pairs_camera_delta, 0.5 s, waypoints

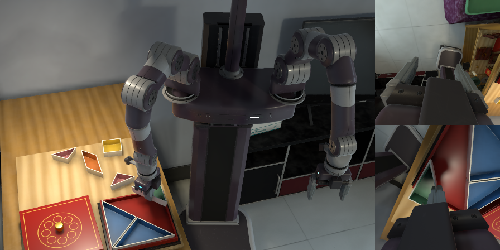R -138 255 1826, 0 70 71, -47 63 -62, 2. L 445 225 1627, -4 75 66, -100 -1 -4, 94. Base. Camera 1485, 4 -75 -66

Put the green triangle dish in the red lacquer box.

R: position x=-1 y=+12 z=+12 rotation rx=-0.5 ry=+0.0 rz=+0.0 grip=-2 | L: position x=+0 y=+0 z=+0 | base forward=+0 left=+0 turn_left=+0.0
